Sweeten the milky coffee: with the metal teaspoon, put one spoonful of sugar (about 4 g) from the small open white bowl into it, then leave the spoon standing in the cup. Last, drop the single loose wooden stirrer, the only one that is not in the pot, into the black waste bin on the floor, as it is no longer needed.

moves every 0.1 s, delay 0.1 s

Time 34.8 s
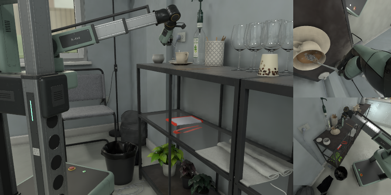C511 R541489635532532589429571500000t514539624i523551625m505550625r490543556e518457588

R508521498
R506517499
R503513500
hold
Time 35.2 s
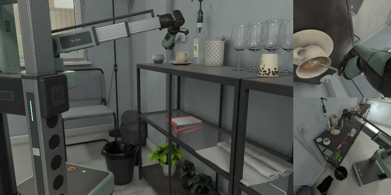C511 R544496635531532590426567502000t514539624i523551625m505550625r490543556e522463587

hold
hold
hold
hold
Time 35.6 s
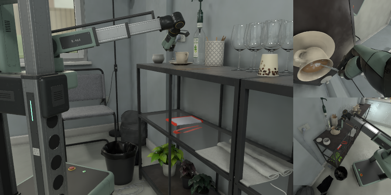C511 R544498635531532590426567502000t514539624i523551625m505550625r490543556e522465587

hold
hold
hold
hold
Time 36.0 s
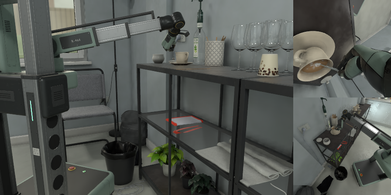C511 R544498635531532590426567502000t514539624i523551625m505550625r490543556e522465587

Rt499511496i499494498m500495497
Rt500503499i500498499m500498499
Rt500499500i500501500m500501500
hold
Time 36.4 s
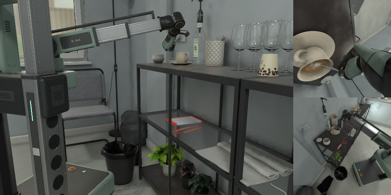C511 R544498635531532590426567502000t514538624i524551625m505551625r490543556e522465587

Ri499501500m500501500
Rt500499500i500501500m500501500
Rt500497500i500504500m500503500
Rt500492500i500509500m500510500r500499503
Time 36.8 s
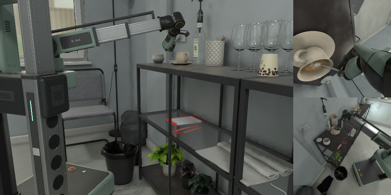C511 R544498635531532590426567502001t514537624i523553625m505552626r490543556e522465587

Rt500490500i500512500m500512500r500498506
Rt500490500i500511500m501512500r500498506
Rt501495500r500499506
Rt501499500
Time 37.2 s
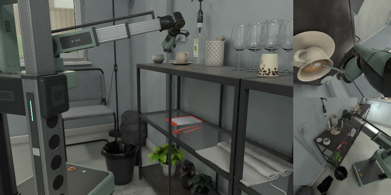C511 R544498635531532590426567502022t514527624i523564625m505564625r490541561e522465587

Rr500500503
hold
R500499500
R498498499
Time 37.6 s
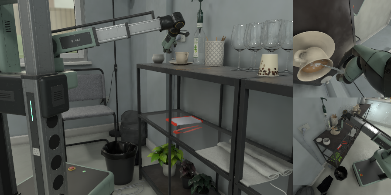C511 R544498635531532590426567502027t515526624i523567625m506568625r490540566e522465587

R497496496
R494493494
R492490491
R488486489
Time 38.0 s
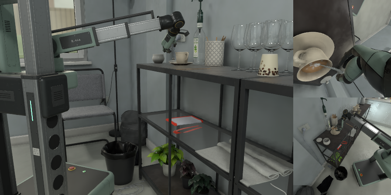C511 R543497634531532590426567502027t515526624i523567625m506568625r490540566e522464586

R485483487
R484482487
R485484489
R490489493
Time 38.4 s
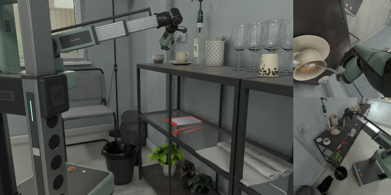C511 R539492630531532590426567502027t515526624i523567625m506568625r490540566e518461583

hold
hold
hold
hold
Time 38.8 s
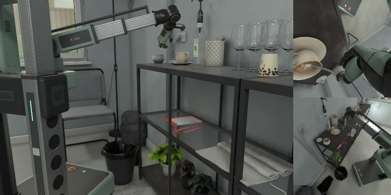C511 R537490628531532589426567502027t515526624i523567625m506568625r490540566e515458581

hold
hold
hold
hold
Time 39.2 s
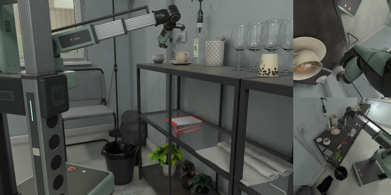C511 R537490628531532590426567502027t515526624i523567625m506568625r490540566e515458581

hold
hold
hold
hold
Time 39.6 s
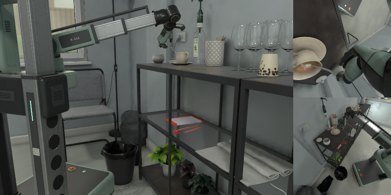C511 R537490628531532590426567502027t515526624i523567625m506568625r490540566e515458581

hold
hold
hold
hold
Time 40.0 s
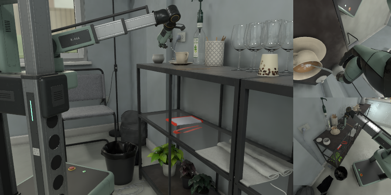C511 R537490628531532590426567502027t515526624i523567625m506568625r490540566e515458581

hold
Ri501501500
Rt500495501i500507501m500496497
Rt500483502i498520502m499483484
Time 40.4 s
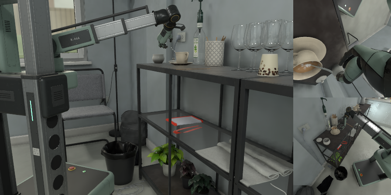C511 R537490628531532590426567502027t515526624i523568625m506568625r490540566e515458581

Rt500471501i495528501m499477467
Rt500470498i495529497m501482457
Rt500478497i494518496m501493470
Ri496509497m501500484
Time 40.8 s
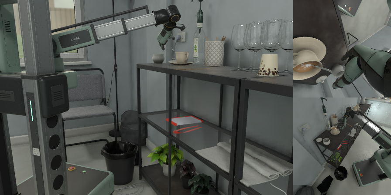C511 R537490628531532590426567502056t515499626i519597627m505544592r490540566e515458581

Rm500501494
hold
hold
hold
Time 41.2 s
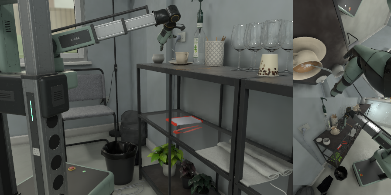C511 R537490628531532590426567502072t515488623i516606624m506544575r490540566e515458581

hold
R503503491495497497500t500506502i500498501
R506506481490494494500t500510501i499495501
R511511468484490491500t500512501i499492502
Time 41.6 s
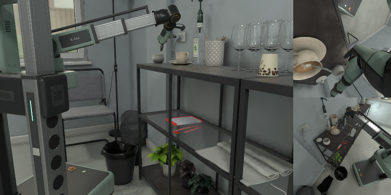C511 R537490627531533589426567501071t515489623i516605624m506544575r490540566e516458581

R515514459479487488500t500511499i500491501
R517516453476485487500t500509495i500492499
R518517451474485486500t500510488
R517516450474484486500t500511484
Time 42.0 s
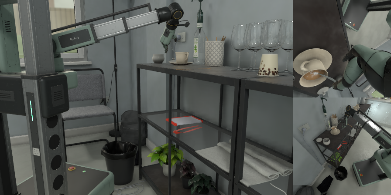C511 R541495616524546586435573479048t515504623i515592628m506544575r490540566e519455578

R517516450473483487500t501509487i500497493
R517515449473482489500t501508493i500494489
R518514449472482491500t501509497i501491485
R518513450472481493500t501510499i501492488
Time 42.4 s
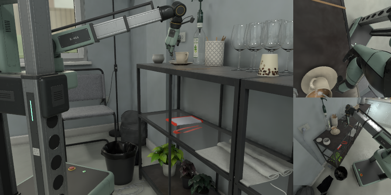C511 R546501600518564574452572450032t516517607i515585620m506544575r490540566e523454576

R517512450472481495500t501510499i501491493
R517512450471481496500t501507500i501491498
R516512451471481497500i501490500
R516512451471481498500
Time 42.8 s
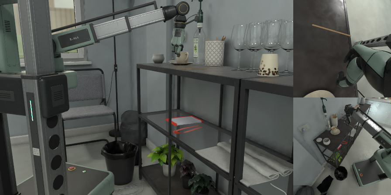C511 R551505584510582556470556423015t517528606i516573608m506544575r490540566e527454576

R516512452471481499500t500497500i501495500
R517512451471481499500t500498500i501496500
R517512452471481499500t499500500
R516513454472481499500t499500499i500498499
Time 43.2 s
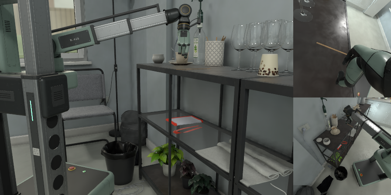C511 R556510568502595531488531406012t518528606i518565608m506544574r490540566e530458576

R514515458475483500500t500504498i500495498m500500498r500500499
R510516470481487500500t500501500i499499500m501500500r500500501
R506518481488492500500t500503499i500497499m500500499r500500499
R503513492t500500501i500502501m500500501r500500501
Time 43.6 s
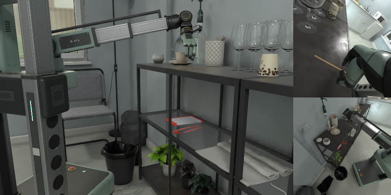C511 R560515553499600506506506400007t517531605i518562607m506544573r490540566e531466576

R501508497
hold
R500500501499500499500
hold
